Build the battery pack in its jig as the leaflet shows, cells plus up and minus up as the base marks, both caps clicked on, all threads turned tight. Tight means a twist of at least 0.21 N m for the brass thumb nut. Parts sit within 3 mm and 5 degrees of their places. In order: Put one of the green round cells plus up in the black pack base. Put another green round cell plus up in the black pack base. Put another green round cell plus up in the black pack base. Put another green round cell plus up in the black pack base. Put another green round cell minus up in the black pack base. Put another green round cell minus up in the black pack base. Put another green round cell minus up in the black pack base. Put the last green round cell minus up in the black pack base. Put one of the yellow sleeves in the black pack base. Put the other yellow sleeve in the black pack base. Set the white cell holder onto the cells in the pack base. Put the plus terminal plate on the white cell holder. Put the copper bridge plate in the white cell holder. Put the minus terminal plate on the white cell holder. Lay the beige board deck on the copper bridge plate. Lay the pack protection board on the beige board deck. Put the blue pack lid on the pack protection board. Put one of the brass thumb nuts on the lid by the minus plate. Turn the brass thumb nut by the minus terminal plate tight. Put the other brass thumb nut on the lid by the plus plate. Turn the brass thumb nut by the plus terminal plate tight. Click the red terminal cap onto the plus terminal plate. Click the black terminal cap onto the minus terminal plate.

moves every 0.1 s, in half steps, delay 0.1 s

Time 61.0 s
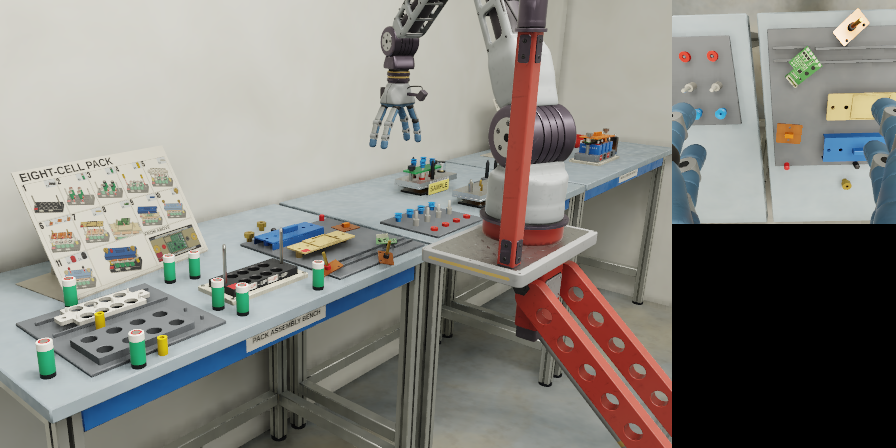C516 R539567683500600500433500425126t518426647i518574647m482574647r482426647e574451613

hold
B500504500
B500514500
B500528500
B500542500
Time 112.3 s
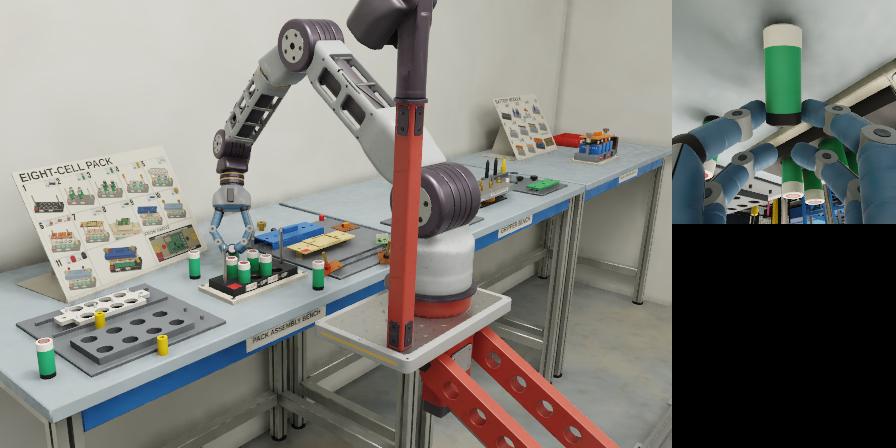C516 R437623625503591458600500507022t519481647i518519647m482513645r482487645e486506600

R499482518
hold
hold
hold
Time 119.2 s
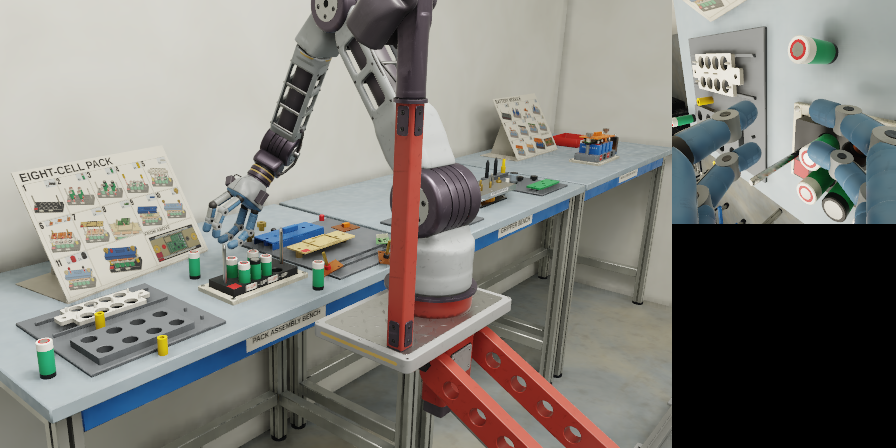C516 R434610605447575460539563567038t519473646i518527647m482527647r482473647e503487588

R463504523556426548500
R463504523555428547500
R465504521555432544500
R470508518545444537500
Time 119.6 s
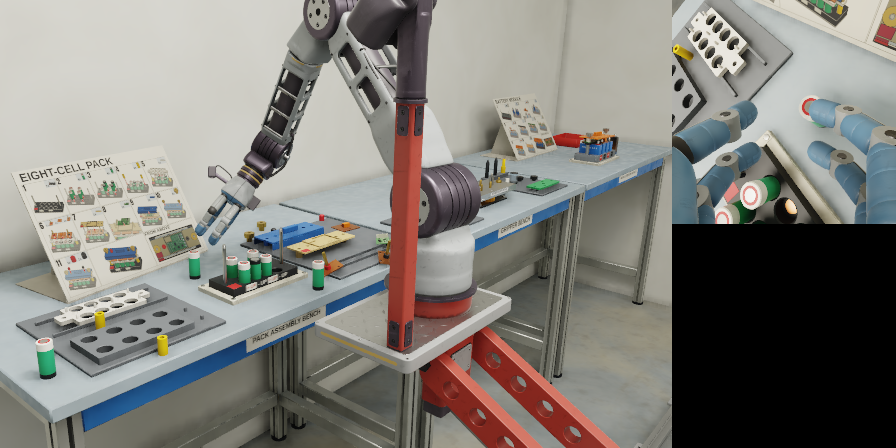C516 R426611609443573461478533592038t519473646i518527647m482527647r482473647e499490591

R477518511532458527500
R487528507520476517500
R494536503510490507500
R499524501
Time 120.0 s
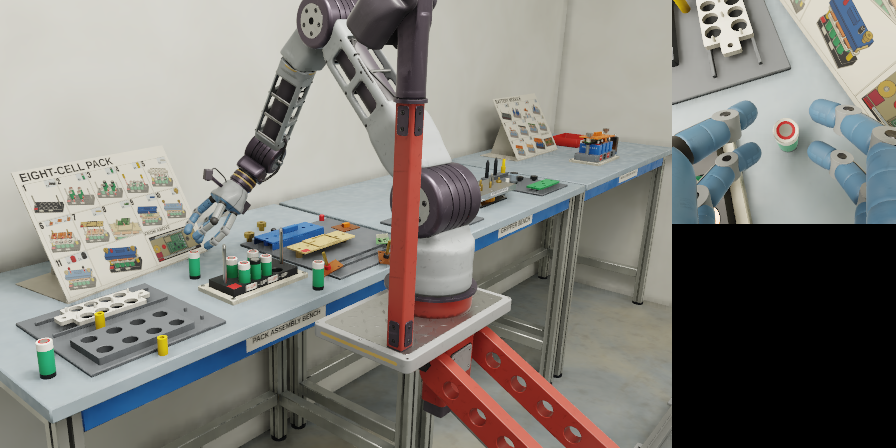C516 R421614612441571461446502584038t519473646i518527647m482527647r482473647e496495595

R500510500501500501500
hold
R500500500500500500500
R500500500
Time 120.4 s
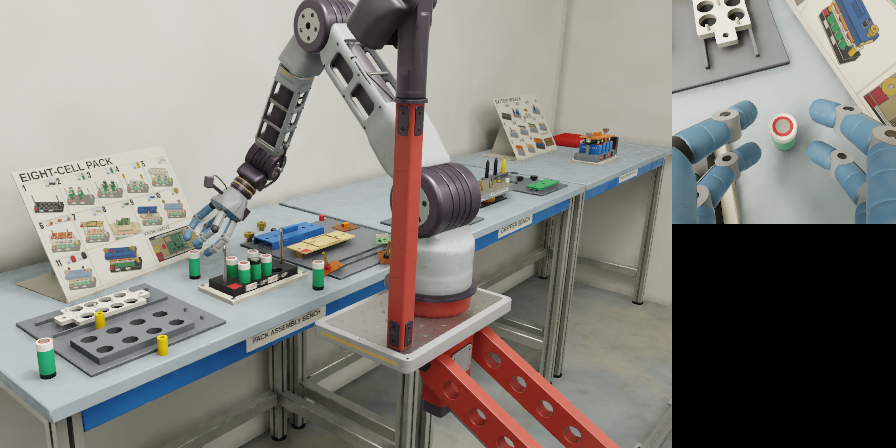C516 R421618612441571462445499584038t519473646i518527647m482527647r482473647e495496596

hold
R500502500
R503516500
R503532500
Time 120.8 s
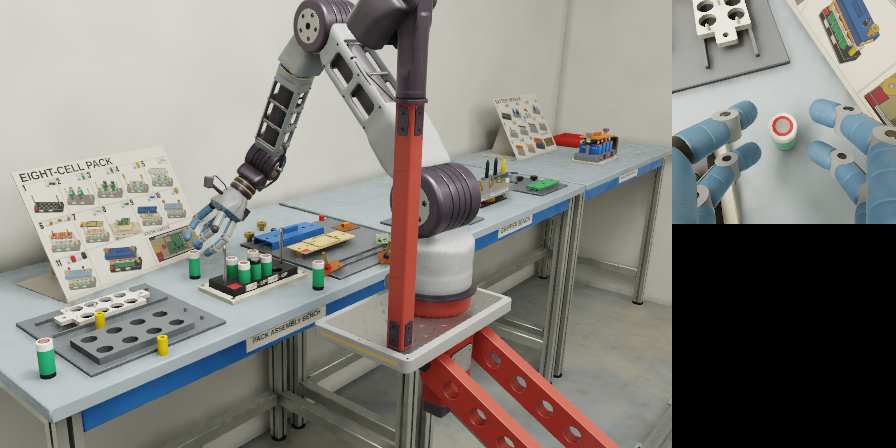C516 R421618612441571462445500584038t519473646i518527647m482527647r482473647e495497596

R504548501
R504552501
R503546500
R501532499t500501500i500498500m500498500r500502500
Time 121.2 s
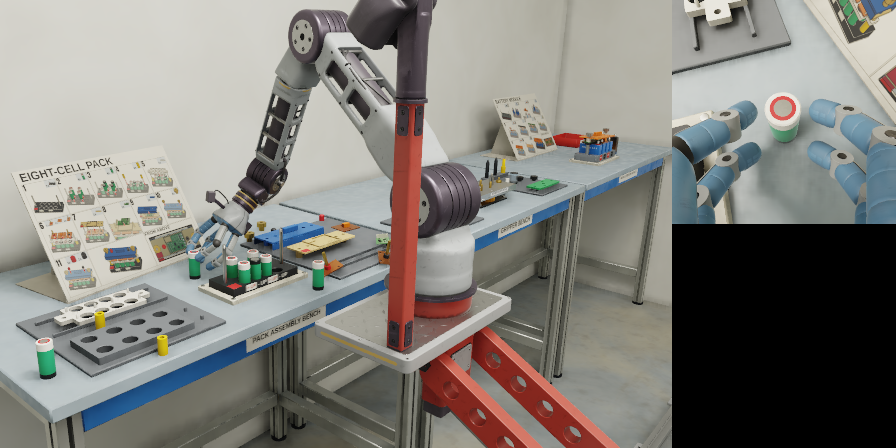C516 R421627613441571461445500584038t519473646i518527647m482527647r482473647e492502600

R500518500t500505500i500494500m500494500r500506500
Rt500508500i500491500m500491500r500509500
R500502500t500511500i500489500m500489500r500511500
Ri500495500m500496500
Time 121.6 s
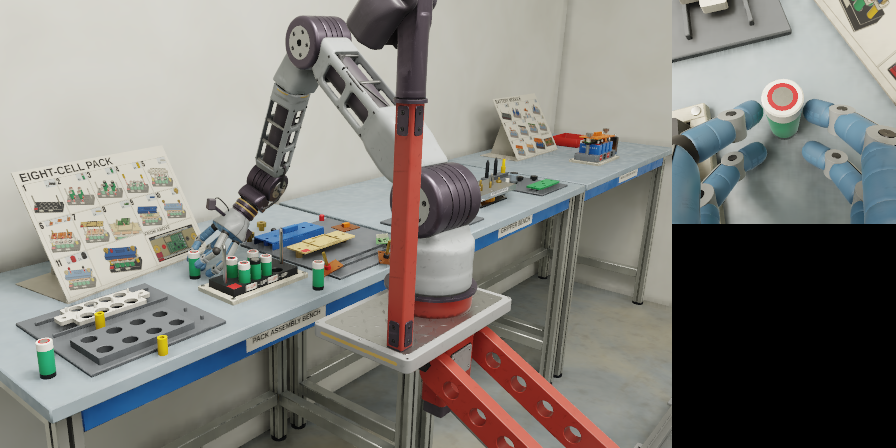C516 R421631613441571462445500584026t519479647i518521647m482521647r482479647e490505602

R501502499t500507497i500487495m500488495r500512495
R500502500t500517492i500472486m500475488r500524488
Rt500526485i500459475m500464478r500534478
Rt500527486m500473483r500526483
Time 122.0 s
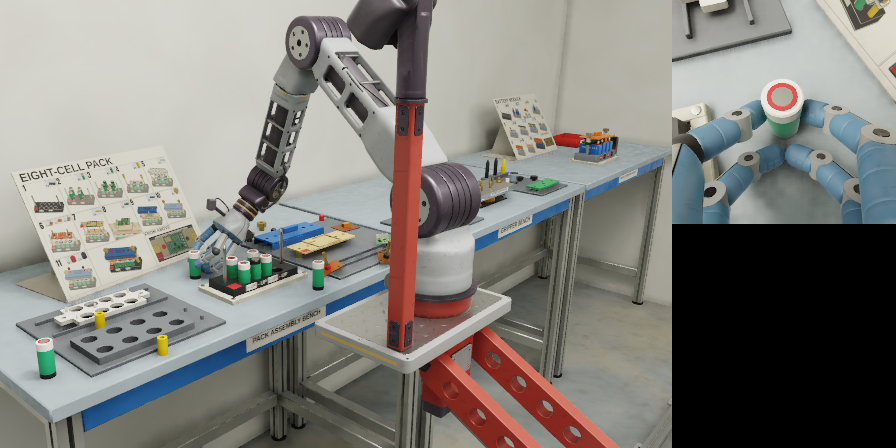C516 R421631613441571462445500584020t519482646i518518646m482506642r482495642e490505602

R500498500t499529485i500459476m500474483r500526484
R500482500500500497500m500474484
R500466500501500493500
R501466501509500480500
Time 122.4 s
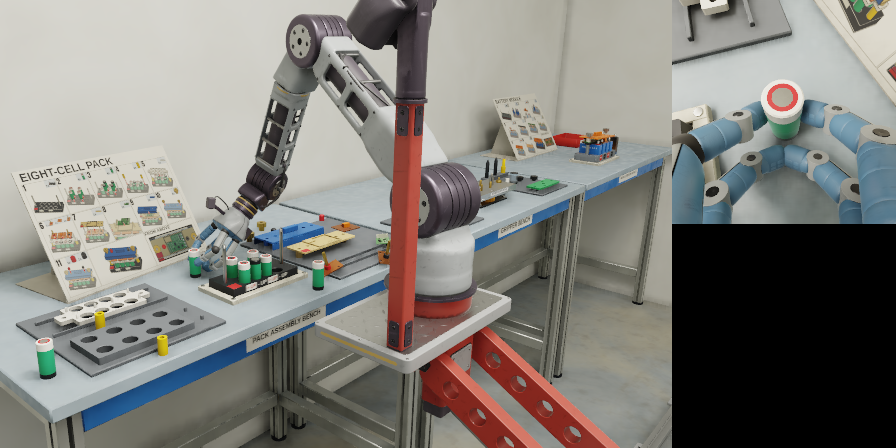C516 R422629613442572462445501584019t518483646i518518646m482505642r482495641e490504601

R501476504513502465500
R501486504518504453500
R500494506523504446500
R500498506526504441500
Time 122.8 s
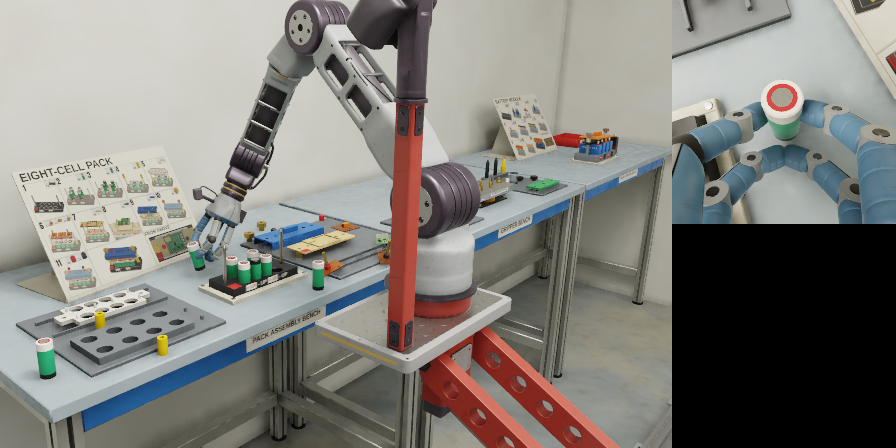C516 R423625613462588470448506585019t518483646i518518646m482505642r482495642e490497593

R499498507527506439500
R501498507530508439500
R501500507531508438500
R501502507534508438500
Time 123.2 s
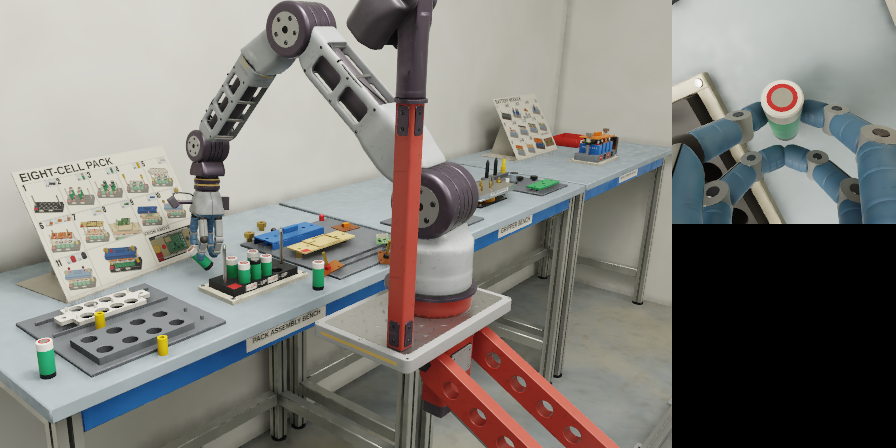C516 R424625615501599489456511589019t518483646i518518646m482505642r482495642e482498584

R500504508534506438500
R501504507535506439500
R501506507535506439500
R501508504533506445500
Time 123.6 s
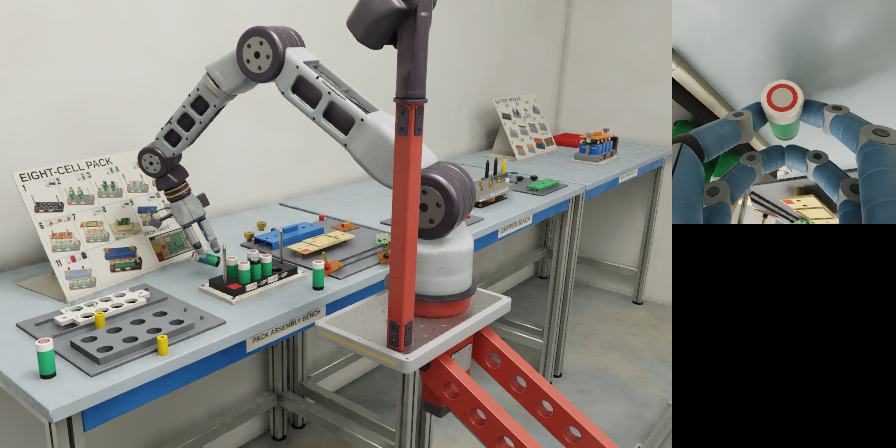C516 R425625618543590510464506593019t518483646i518518646m482505642r482495642e468510579

R503516503526504455500
R503524500518502470500
R501534501510500484500t501528486i499459476m500474483
R500528500504500493500i499459476
